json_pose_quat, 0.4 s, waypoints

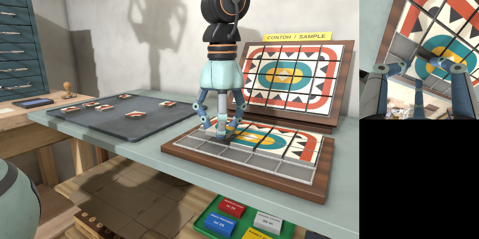R 371 -286 52, 1 0 -100, -2 -100 0, 48, tips 0 -27 145, 30 17 146, -30 17 146. Base. Camera -68 -480 229, 78 54 -31, 56 -83 -1
{"arm": {"position": [0.371, -0.286, 0.052], "rotation": [0.002, 1.000, -0.011, 0.004], "gripper": 0.048, "thumb": [0.000, -0.027, 0.145], "index": [0.030, 0.017, 0.146], "middle": [-0.030, 0.017, 0.146]}, "base": [0.000, 0.000, 0.000]}

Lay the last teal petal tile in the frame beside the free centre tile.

{"arm": {"position": [0.371, -0.286, 0.049], "rotation": [0.002, 1.000, -0.011, 0.003], "gripper": 0.033, "thumb": [0.000, -0.014, 0.140], "index": [-0.001, 0.006, 0.132], "middle": [0.001, 0.007, 0.133]}}
